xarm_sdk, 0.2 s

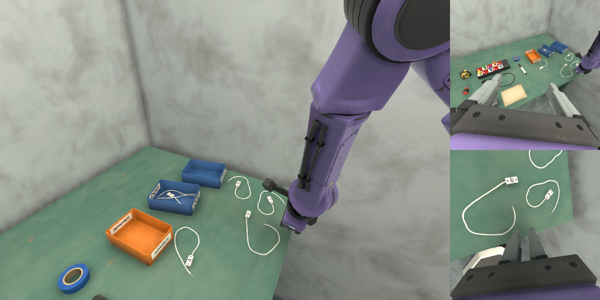R 263 -450 55, -8 -45 -89, -58 -71 41, 20. L 488 5 402, 40 -75 -52, -92 -36 -19, 94. Camera 516 -58 540, -16 -85 -51, -98 18 0
right.set_servo_cartesian([263.1, -450.4, 54.7, 155.1, -11.8, -33.8])
right.set_gripper_position(181)
left.set_servo_cartesian([487.9, 5.4, 402.4, -159.8, -56.4, -85.8])
left.set_gripper_position(850)

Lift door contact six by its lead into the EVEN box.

right.set_servo_cartesian([275.1, -461.0, 45.5, 161.1, -9.2, -34.9])
left.set_servo_cartesian([487.8, 5.4, 402.5, -159.8, -56.4, -85.8])
